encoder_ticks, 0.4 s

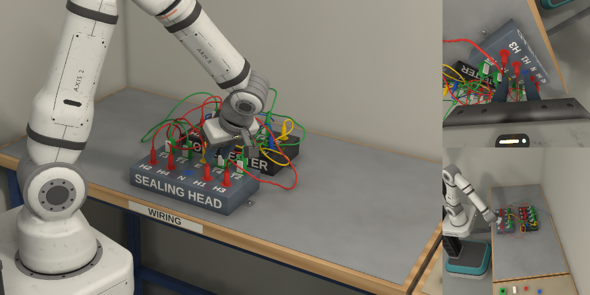R joints 24 12 128 42 54 -128, 447 -40 127, 15 53 -84, -96 27 0, 30. Torso joints 481. Base. Camera -534 -1001 805, 65 63 -43, 70 -71 2
2320,2187,3505,2529,2657,587,30,481,0,0,2048

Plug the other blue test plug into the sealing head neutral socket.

2256,2145,3458,2479,2641,784,30,481,0,0,2048
